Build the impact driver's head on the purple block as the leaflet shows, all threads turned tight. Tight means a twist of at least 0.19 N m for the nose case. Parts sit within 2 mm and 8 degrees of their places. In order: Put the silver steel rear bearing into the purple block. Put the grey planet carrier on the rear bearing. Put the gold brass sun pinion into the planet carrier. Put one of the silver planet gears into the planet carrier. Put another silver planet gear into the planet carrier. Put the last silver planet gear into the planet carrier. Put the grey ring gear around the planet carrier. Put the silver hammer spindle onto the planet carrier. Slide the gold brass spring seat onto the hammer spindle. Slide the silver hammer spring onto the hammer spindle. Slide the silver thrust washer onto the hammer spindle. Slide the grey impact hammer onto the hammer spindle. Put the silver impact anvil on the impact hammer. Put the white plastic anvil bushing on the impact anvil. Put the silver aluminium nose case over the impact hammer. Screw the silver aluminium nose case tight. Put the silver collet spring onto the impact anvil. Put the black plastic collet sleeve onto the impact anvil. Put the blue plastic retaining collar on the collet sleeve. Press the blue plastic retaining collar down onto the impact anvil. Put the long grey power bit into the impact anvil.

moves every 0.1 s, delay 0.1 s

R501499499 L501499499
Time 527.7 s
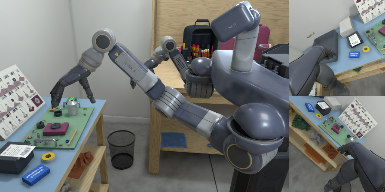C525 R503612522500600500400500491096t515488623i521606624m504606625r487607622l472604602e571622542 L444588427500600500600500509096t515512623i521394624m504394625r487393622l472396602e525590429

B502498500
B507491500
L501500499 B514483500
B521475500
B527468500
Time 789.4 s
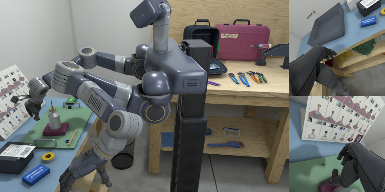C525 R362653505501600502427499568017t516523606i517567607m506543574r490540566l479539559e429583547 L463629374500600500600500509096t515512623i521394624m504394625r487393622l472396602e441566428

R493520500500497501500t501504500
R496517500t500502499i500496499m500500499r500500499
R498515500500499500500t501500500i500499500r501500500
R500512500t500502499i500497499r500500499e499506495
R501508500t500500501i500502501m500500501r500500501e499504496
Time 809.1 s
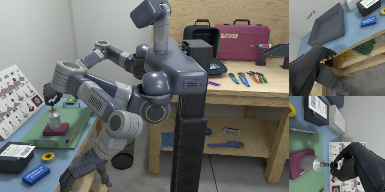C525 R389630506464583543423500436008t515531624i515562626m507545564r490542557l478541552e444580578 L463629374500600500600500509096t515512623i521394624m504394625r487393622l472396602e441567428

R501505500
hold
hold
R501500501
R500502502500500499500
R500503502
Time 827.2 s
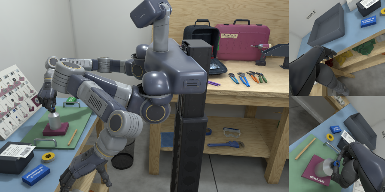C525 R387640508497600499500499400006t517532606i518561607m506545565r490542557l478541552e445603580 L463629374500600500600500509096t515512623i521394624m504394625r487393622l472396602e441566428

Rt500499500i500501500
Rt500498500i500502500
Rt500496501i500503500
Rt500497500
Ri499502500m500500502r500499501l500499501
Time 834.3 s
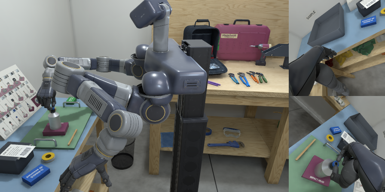C525 R387639508500600499501499400006t518532607i518560608m507544568r491540560l479540555e444602579 L463629374500600500600500509096t515512623i521394624m504394625r487393622l472396602e441566428

hold
Rm500500497l500501498
hold
Rm500501498r500501499l500501498
R502500500500496500500
R502500500500491500500
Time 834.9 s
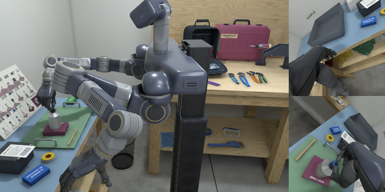C525 R387639508500600499502499400006t518532607i518560608m507545563r490542557l478541551e444602579 L463629374500600500600500509096t515512623i521394624m504394625r487393622l472396602e441566428

R501499499500489500500i502492496r500501499
R501499499500489500500
R501499500500493500500
hold
hold
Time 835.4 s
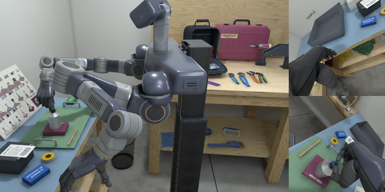C525 R387639508500600499518499402006t518532607i519560608m507545563r490543556l478542551e441602575 L462629374500600500600500509096t515512623i521394624m504394625r487393622l472396602e441567428

hold
hold
Rt500503498i500496498
Rt500500499i500499500
Rt500498500i500502500
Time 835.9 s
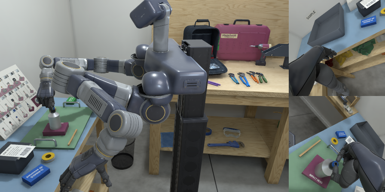C525 R387639508500600499518499402006t518532607i519560609m507545563r490543556l478542551e441602575 L463629374500600500600500509096t515512623i521394624m504394625r487393622l472396602e441566428

Rt500497501i500503500
Rt500495500i500505500
Ri500506500m500499503r500499502l500499502
Rt500498499i499504499m500499506r500499504l500499503
Rr500497505l501498506
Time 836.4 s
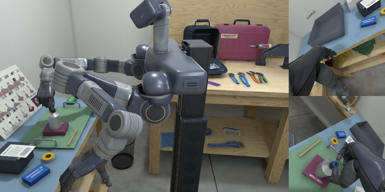C525 R387639508500600499518499402013t518527607i519566609m507544564r490542557l478541551e441602575 L463629374500600500600500509096t515512623i521394624m504394625r487393622l472396602e441566428

R501498500m500500506r500499506l501499504
R501494500500501500500m500500506
R499491504500505500500r500500504l500500502
R497490512500511500500r500500502
R494492519500517499500r500500502l500500502e510495514
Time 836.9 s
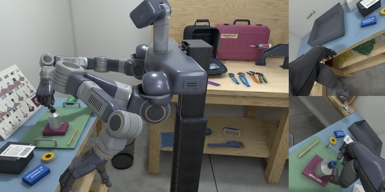C525 R386636509500600499512499401014t518527606i518567608m507544573r490540564l478540557e441601576 L463629374500600500600500509096t515512623i521394624m504394625r487393622l472396602e441566428

R492495523500522499500l500500502e513495517
R491498525500524499500r500500501e516498518
R490500527500526499500e516499517
R490502528500527499500l501499501e516500516
R490502528499526499500e516498515
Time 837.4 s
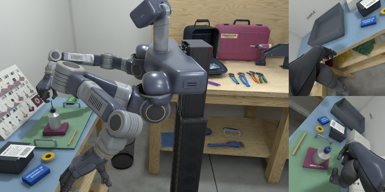C525 R381635523502600498468499405014t518527606i518567608m507544574r490540566l478540559e449599585 L463629374500600500600500509096t515512623i521394624m504394625r487393622l472396602e441566428

R490503528499526499500
R489505528499527499500
R490506528499527499500
R490507528499527499500
R490508527499527499500e511493508
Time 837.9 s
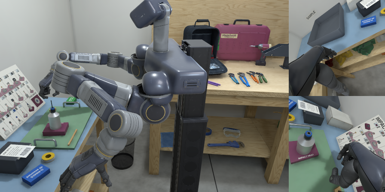C525 R374638538503600495425499434014t518527606i518567608m507544574r490540566l479539560e458599593 L463629375500600500600500509096t515512623i521394624m504394625r487393622l472396602e441566428

R490509527499527499500
R490510528499527499500
R490513527499526500500
R490516526499525500500
R491519524499524500500e500499500
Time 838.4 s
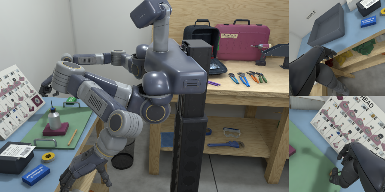C525 R367644554501600491402499479014t518527606i518567608m507544574r490540566l479539560e463597597 L463629375500600500600500509096t515512623i521394624m504394625r487393622l472396602e441567428

R493521521499521500500
R495522517500517500500
R497522510500511500500
R499518504500506500500
R500512502
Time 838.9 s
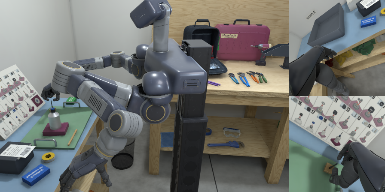C525 R364656563499599490401500510014t518527606i518567608m507544574r490540566l479539560e463599597 L463629375500600500600500509096t515512623i521394624m504394625r487393622l472396602e441567428

hold
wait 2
R501499499
hold
R501499498
hold
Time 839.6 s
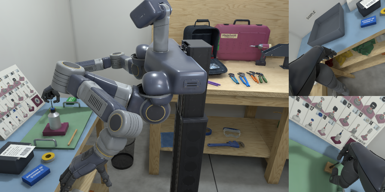C525 R363659563499599490401500511014t518527606i518567608m507544574r490540566l479539560e463601596 L463629375500600500600500509096t515512623i521394624m504394625r487393622l472396602e441567428

hold
hold
R501502500t499505500i500495500
R501507500500500501500
R501510500e499503499
R501511501t500500499i500499499
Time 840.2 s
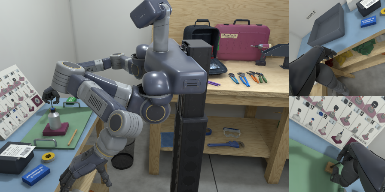C525 R363661563498599490401499511008t517531606i518563608m507544574r490540566l479539560e463602596 L463629375500600500600500509096t515512623i521394624m504394625r487393622l472396602e441567428

R501511500t501502499i501497499m500500499r500500498l500501498
R501510499t500499500i500499500m500500501r500500501l500501500
R501508500t500501500i500497500m499500500r500500499l500500499
R501506500t500500501i500501501m499500501r500500501l500500501
R501504500
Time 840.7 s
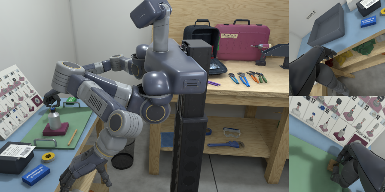C525 R363667563498599490401500511006t517532606i518560607m506544574r490540565l479539559e463604596 L463629375500600500600500509096t515512623i521394624m504394625r487393622l472396602e441567428

R501502500
hold
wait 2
Rt500505500i500495500
hold
Ri500495500
